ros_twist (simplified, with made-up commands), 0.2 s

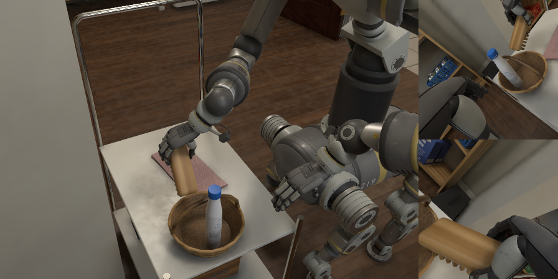R 600 -72 631, 3 -18 -98, 99 -9 5, 50, tips 13 6 104, 18 69 105, 4 69 105, -11 70 102, -23 69 92. L 431 216 677, 0 0 -100, -97 26 0, 81, tips 13 10 103, 18 -89 104, 3 -90 105, -11 -90 102, -24 -88 86. Camera 902 670 1366, -36 -68 -64, -89 46 2

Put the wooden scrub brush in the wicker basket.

right_twist: {linear: {x: -0.065, y: 0.120, z: 0.065}, angular: {x: -0.56, y: -0.02, z: -0.06}}
right_gripper: {position: 0.036}
right_thumb: {thumb_x: 0.000, thumb_y: 0.000, thumb_z: 0.000}
right_index: {index_x: 0.000, index_y: 0.000, index_z: 0.000}
right_middle: {middle_x: 0.000, middle_y: 0.000, middle_z: 0.000}
right_ring: {ring_x: 0.000, ring_y: 0.000, ring_z: 0.000}
right_little: {little_x: 0.000, little_y: 0.000, little_z: 0.000}
left_twist: {linear: {x: 0.000, y: 0.000, z: 0.000}, angular: {x: 0.00, y: 0.00, z: 0.00}}
left_gripper: {position: 0.081}
left_thumb: {thumb_x: 0.000, thumb_y: 0.000, thumb_z: 0.000}
left_index: {index_x: 0.000, index_y: 0.000, index_z: 0.000}
left_middle: {middle_x: 0.000, middle_y: 0.000, middle_z: 0.000}
left_ring: {ring_x: 0.000, ring_y: 0.000, ring_z: 0.000}
left_little: {little_x: 0.000, little_y: 0.000, little_z: 0.000}
